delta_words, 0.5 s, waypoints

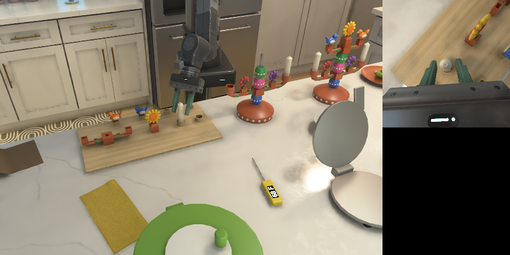R -38 630 962, -22 82 -53, -92 1 39, 38. Base. Camera 1613, 0 59 81, 100 0 0

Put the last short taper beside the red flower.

R right 1 tipaway 0 close 36 B500500500
